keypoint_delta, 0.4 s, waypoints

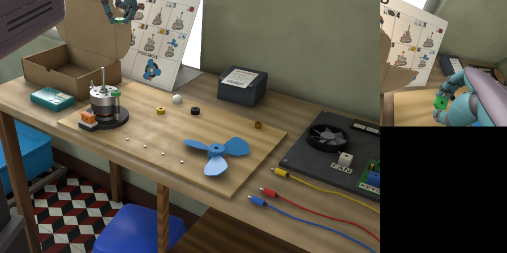R -181 339 1136, 2 100 1, 95 -2 32, 20, tips 14 27 125, 24 61 126, 6 62 125, -10 42 56, -22 42 51. Base. Camera 583, 2 51 86, 100 -3 0

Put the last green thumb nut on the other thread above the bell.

R484516468519500494477501506t502514497i499493498m500493497r500500500l500500500 B500500500
